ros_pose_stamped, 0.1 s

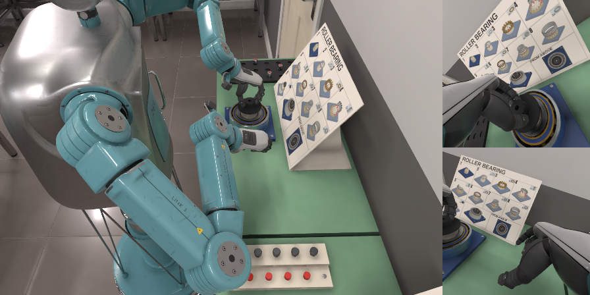R 372 -78 976, 8 41 -91, 99 -17 0, 50, tips 15 3 124, 15 91 125, 6 44 74. L 421 139 957, 0 0 -100, -98 -17 0, 28, tips 16 -24 124, 21 -68 125, 4 -67 125. Base. Camera 209 -642 1637, 9 66 -75, 98 -18 -4
right_pose: {position: {x: 0.3720, y: -0.0777, z: 0.9762}, orientation: {x: -0.746, y: -0.630, z: -0.166, w: 0.137}}
right_gripper: {position: 0.0496}
right_thumb: {thumb_x: 0.0148, thumb_y: 0.0026, thumb_z: 0.1243}
right_index: {index_x: 0.0147, index_y: 0.0908, index_z: 0.1251}
right_middle: {middle_x: 0.0062, middle_y: 0.0435, middle_z: 0.0744}
left_pose: {position: {x: 0.4208, y: 0.1389, z: 0.9570}, orientation: {x: 0.766, y: -0.643, z: 0.000, w: 0.003}}
left_gripper: {position: 0.0284}
left_thumb: {thumb_x: 0.0157, thumb_y: -0.0243, thumb_z: 0.1241}
left_index: {index_x: 0.0206, index_y: -0.0680, index_z: 0.1251}
left_middle: {middle_x: 0.0036, middle_y: -0.0675, middle_z: 0.1253}
base: {forward: 0.0000, left: 0.0000, turn_left: 0.000}

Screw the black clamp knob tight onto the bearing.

right_gripper: {position: 0.0494}
right_index: {index_x: 0.0146, index_y: 0.0910, index_z: 0.1251}
right_middle: {middle_x: 0.0062, middle_y: 0.0435, middle_z: 0.0746}
left_pose: {position: {x: 0.4212, y: 0.1380, z: 0.9550}, orientation: {x: 0.766, y: -0.643, z: 0.002, w: -0.006}}
left_gripper: {position: 0.0137}
left_thumb: {thumb_x: 0.0167, thumb_y: -0.0410, thumb_z: 0.1200}
left_index: {index_x: 0.0202, index_y: -0.0581, index_z: 0.1227}
left_middle: {middle_x: 0.0040, middle_y: -0.0607, middle_z: 0.1232}
